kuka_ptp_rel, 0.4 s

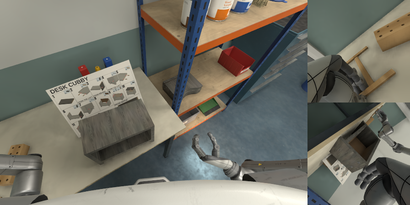R joints 11 67 -88 100 -124 -68 65, 334 -249 954, 98 10 17, -10 100 0, 46, tips 14 20 134, 25 82 135, 7 82 135, -12 82 131. L joints 44 75 -117 113 -140 69 11, 168 521 817, 0 0 -100, 39 -92 0, 8, tips 16 -36 134, 25 -60 135, 7 -59 135, -11 -55 131. Torso joints 887. Base. Head -5 56. Camera 124 -6 1574, 56 -5 -83, -9 -100 0

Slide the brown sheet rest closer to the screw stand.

R: GRIP(46.5)
L: PTP_REL {A1 0.20, A2 -0.28, A3 0.24, A4 -0.04, A5 0.40, A6 0.31, A7 -0.12}
L: GRIP(9.1)
L: SET_thumb({thumb_x 0.0, thumb_y 10.0, thumb_z 2.1})
L: SET_index({index_x 1.3, index_y -5.4, index_z 0.8})
L: SET_middle({middle_x 0.1, middle_y -3.1, middle_z 0.8})
L: SET_ring({ring_x 0.0, ring_y -2.2, ring_z 0.8})
